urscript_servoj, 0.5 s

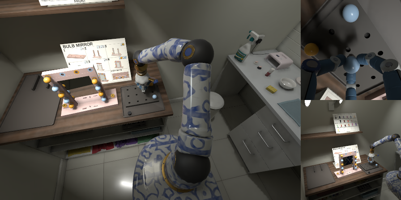R joints 19 50 44 92 -44 55 -72, 569 87 86, 4 -3 -100, -38 92 -4, 23, tips 0 -18 146, 17 10 146, -17 10 146. Torso joints 582. Base. Head -10 55. Camera 11 139 755, 56 -10 -82, -17 -99 0
servoj([0.3255, 0.8681, 0.7683, 1.6078, -0.7627, 0.9559, -1.2480])
rq_move(214)
set_thumb([0.000, -0.018, 0.146])
set_index([0.017, 0.010, 0.146])
set_middle([-0.017, 0.010, 0.146])
set_torso([0.582])
set_base([0.000, 0.000, 0.0000])
set_head([-0.1708, 0.9639])

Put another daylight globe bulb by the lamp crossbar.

servoj([0.1930, 0.5050, 0.8624, 1.9013, -0.9536, 0.9804, -1.2145])
rq_move(241)
set_thumb([0.000, -0.008, 0.142])
set_index([0.005, 0.003, 0.140])
set_middle([-0.005, 0.003, 0.140])
set_base([0.000, 0.000, 0.0001])
set_head([-0.1693, 0.9641])
